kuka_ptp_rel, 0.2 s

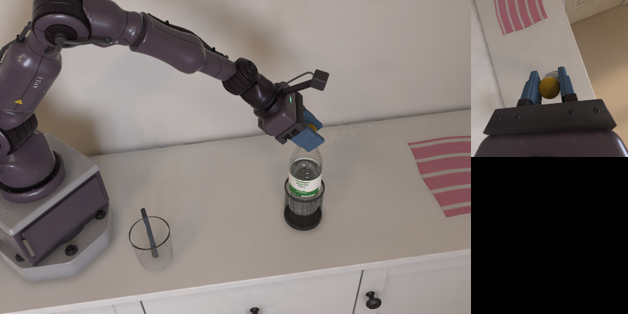R joints -15 36 36 103 88 -21 85, 409 350 1038, 57 40 -72, 57 -82 0, 31. Camera 740 -250 1646, -47 54 -70, 79 61 -5

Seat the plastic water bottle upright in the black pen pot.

PTP_REL {A1 -0.92, A2 2.00, A3 -1.31, A4 0.51, A5 -7.25, A6 0.11, A7 6.91}
GRIP(0.0)
